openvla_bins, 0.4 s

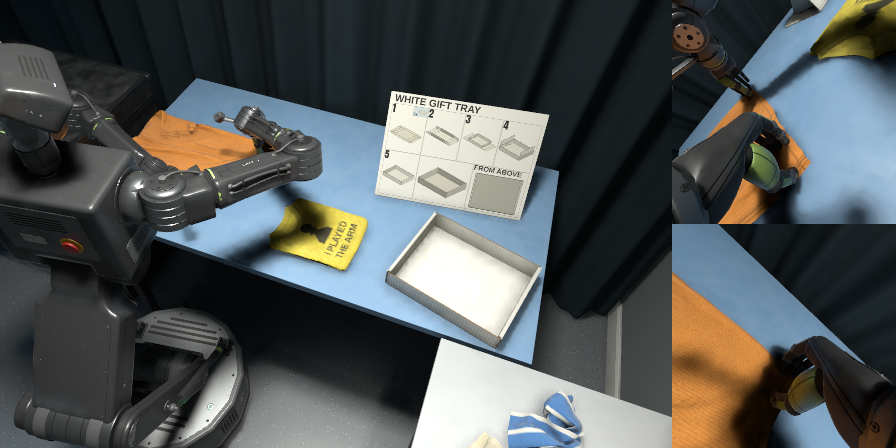R -226 -239 1574, -1 63 77, 29 -74 61, 37, tips 15 21 125, 21 73 125, 4 73 125, -12 73 121, -27 76 109. L -370 -55 1422, 0 62 78, -72 54 -43, 36, tips 15 -21 124, 21 -72 126, 4 -72 125, -12 -73 122, -27 -75 109. Base. Camera 1892, 1 -63 -78

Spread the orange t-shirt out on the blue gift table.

127 130 126 128 128 128 64 129 135 127 128 122 127 128 124 128 128 123 128 128 123 128 131 126 129 128 128 128 66 128 123 128 128 135 128 128 134 128 128 134 128 128 133 128 128 128 128
